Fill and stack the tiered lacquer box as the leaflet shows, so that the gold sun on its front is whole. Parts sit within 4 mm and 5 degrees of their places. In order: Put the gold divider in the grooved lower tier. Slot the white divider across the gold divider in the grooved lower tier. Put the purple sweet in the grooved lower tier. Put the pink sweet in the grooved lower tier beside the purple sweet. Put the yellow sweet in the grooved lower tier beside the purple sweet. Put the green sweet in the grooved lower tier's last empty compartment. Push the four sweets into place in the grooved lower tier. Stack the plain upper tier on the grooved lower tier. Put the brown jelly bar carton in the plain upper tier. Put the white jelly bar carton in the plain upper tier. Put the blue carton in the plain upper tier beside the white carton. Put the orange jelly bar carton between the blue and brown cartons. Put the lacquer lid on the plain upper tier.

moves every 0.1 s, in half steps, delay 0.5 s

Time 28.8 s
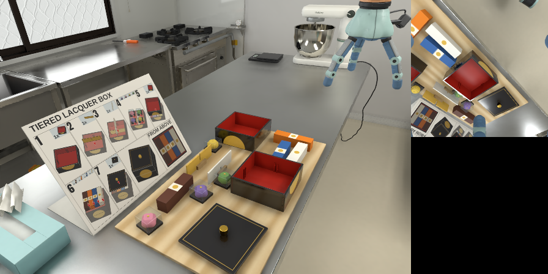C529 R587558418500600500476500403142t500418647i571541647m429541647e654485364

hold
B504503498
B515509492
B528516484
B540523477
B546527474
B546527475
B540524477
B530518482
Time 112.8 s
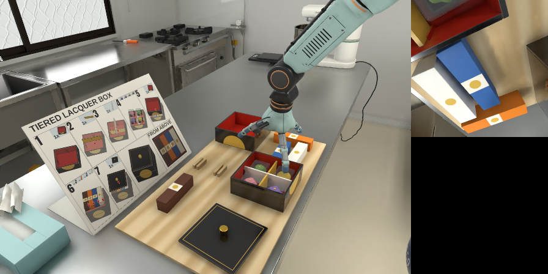C529 R547621441499598518493482598142t500391627i595555629m404556629e591499384

R433492493
R431498495
R434506494
R440514494
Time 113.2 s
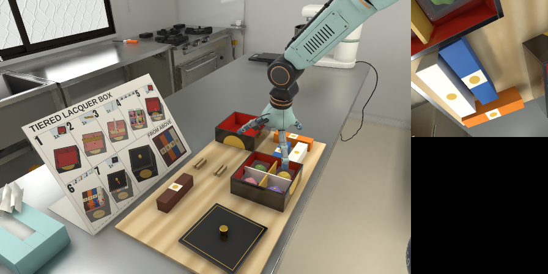C529 R546617441499598519493481598142t500391627i595555629m404556629e592498383

R463522495
R484526497
R497522500
R500518500
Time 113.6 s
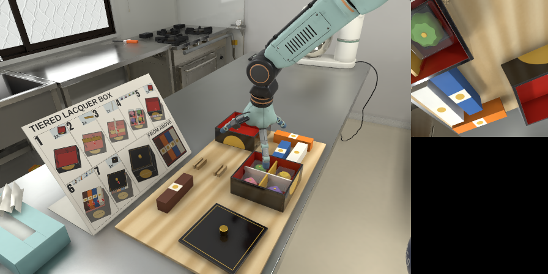C529 R531615439500598519493481598142t500391627i595555629m404556629e587501383

R504510498
R508508496
R509508495
R511506493
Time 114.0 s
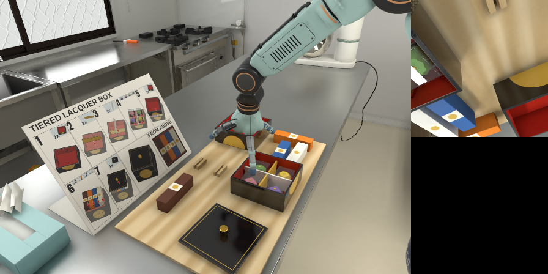C529 R524620438500598519493481598142t500391627i595555629m404556629e580505385

R512506495
R512506495
R511506496
R511506496
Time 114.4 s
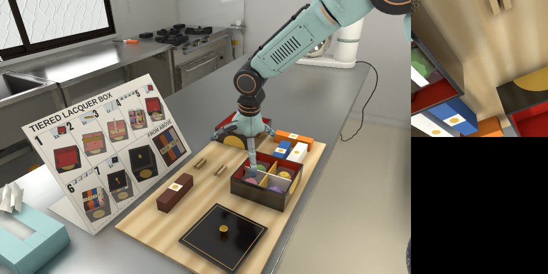C529 R525621438499599517493483598142t500391627i595555629m404556629e580506386

R508506496
R505504497
R504492498
R501480498
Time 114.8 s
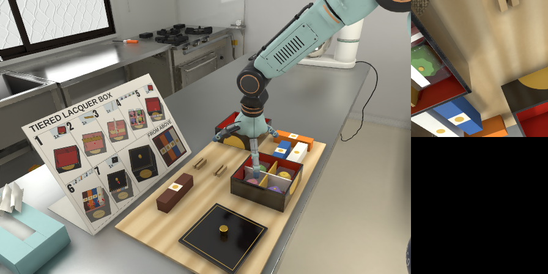C529 R527621437499599517494483598142t500391627i595555629m404556629e581505385

R486482491
R473494485
R479506490
R493512496
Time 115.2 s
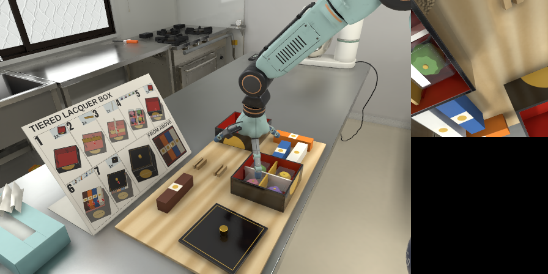C529 R528621436499599517494483598142t500391627i595555629m404556629e582504385

R500514500
R500514500
R496510502
R493508505
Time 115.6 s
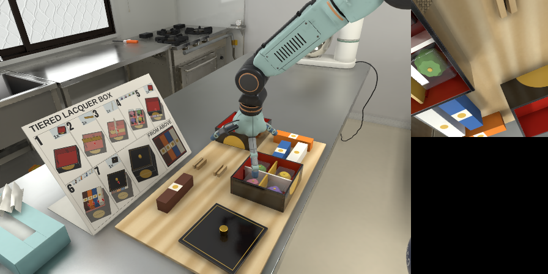C529 R525618434499598519493481598142t500391627i595555629m404556629e582504383

R492506506
R494504508
R494504508
R492504506
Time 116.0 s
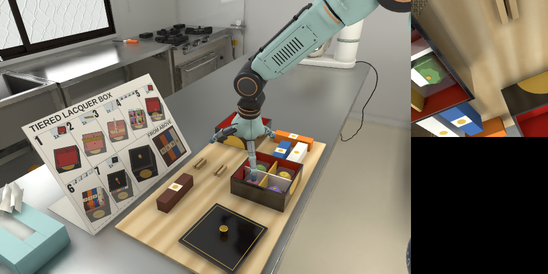C529 R524621434499598518493482598142t500391627i595555629m404556629e580505384

hold
R497502503
R499486502
R499470502
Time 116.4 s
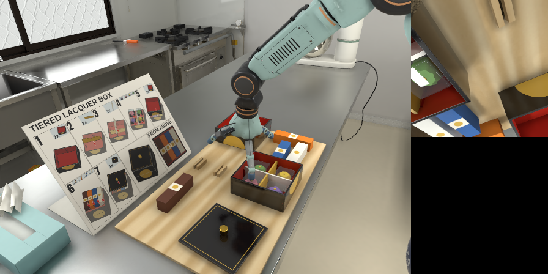C529 R523621435499598517493483598142t500391627i595555629m404556629e579506385

R500476500
hold
hold
hold
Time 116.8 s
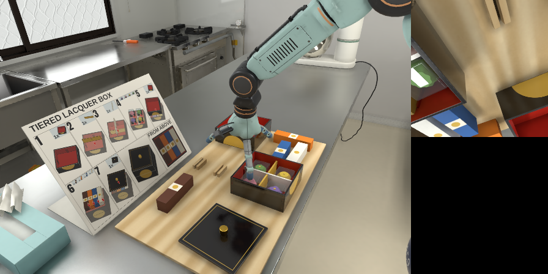C529 R522620436499598518493482598142t500391627i595555629m404556629e579506385

R505498512
R512496526
R518496541
R522496552
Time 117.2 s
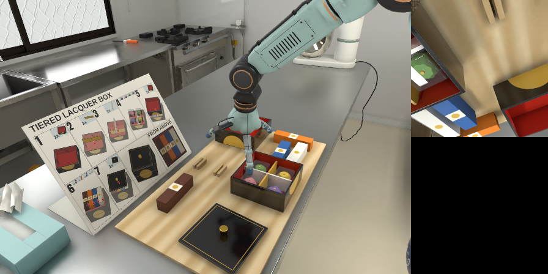C529 R522617436499598519493481598142t500391627i595555629m404556629e581505384

R523496556
R522498552
R514506536
R507518516500500500500
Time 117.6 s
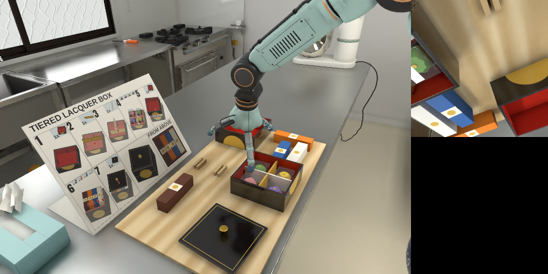C529 R524616439499598519493481598142t500391627i595555629m404556629e581505385

R500520506
R499518502
R500516500
R500516500
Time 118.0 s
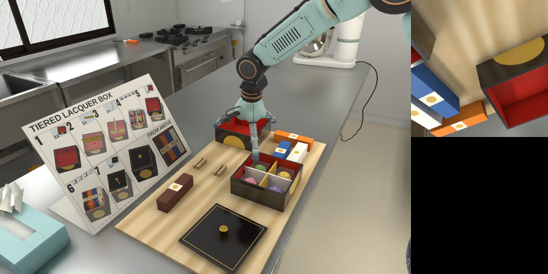C529 R528616451499598519493481598142t500391627i595555629m404556629e582506389

R502510501
R503506505
R503506505
R503502505
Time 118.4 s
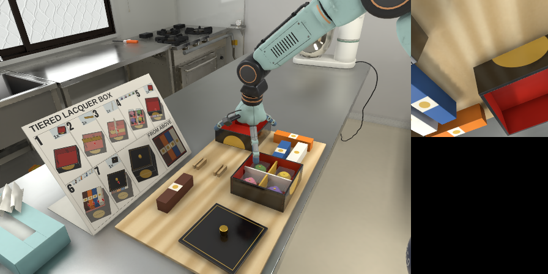C529 R529620452499598519493481598142t500391627i595555629m404556629e581508391

R503488505
R502470507
R499460510
R497458519
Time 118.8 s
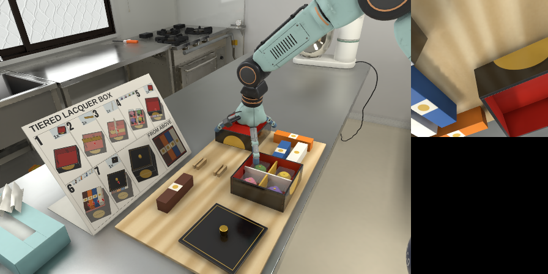C529 R529621452499598517493483598142t500391627i595555629m404556629e580509392

R497464531
R496472539
R498484527
hold
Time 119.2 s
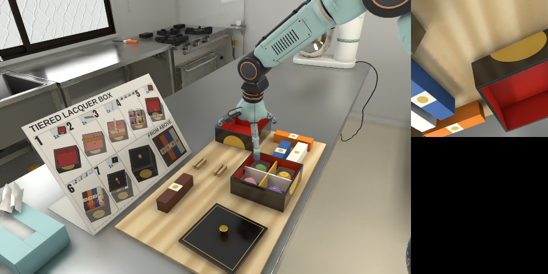C529 R529617454499598518493482598142t500391627i595555629m404556629e582508392

hold
hold
R500494500t500506505i494497504m506496504
R500486506497498500500t500512510i488493508m512493508
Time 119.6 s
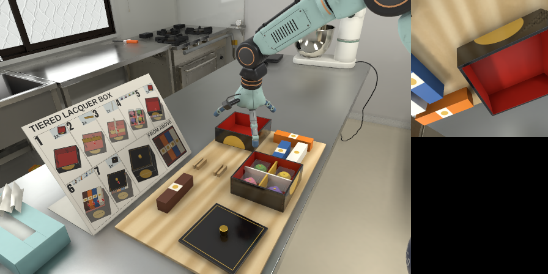C529 R529609460499598519493481598142t500391627i595555629m404556629e583508393

R500492518493496499500t500512510i489493509m510494507
R500502534490492499500t500512509i490494508m510494507
R500510544488490498500t500512508i489494508m511493509
R500510547487490497500t500511507i488493508m511494508
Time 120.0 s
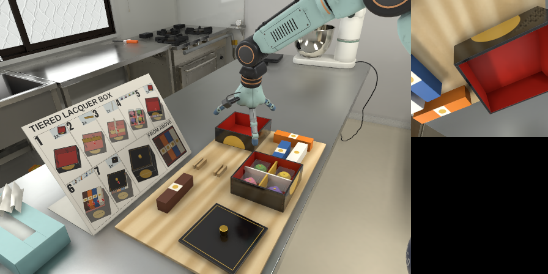C529 R529609461499598519493481598142t500391627i595555629m405555629e583508393

R501512548486490498500t500510506i489494506m510494507
R502512544486490498500t500508504i491495504m511494504
R500510537488490498500t500507502i492495502m510494502
R499506526493492499500t500506500i489493500m511494500
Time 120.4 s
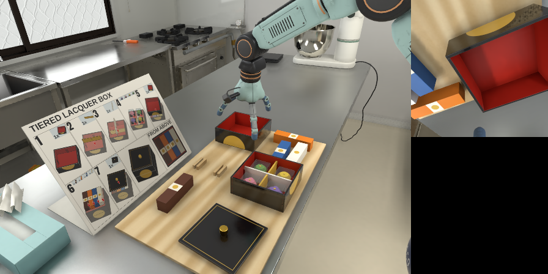C529 R529608466499599513489487598142t500406639i582547639m418548638e582510397

R501504514t500506500i490494500m510494500
Rt500507500i497498500m504498500
R500500500t500509500i497499500m503498500
Rt500500501i496498501m504498501
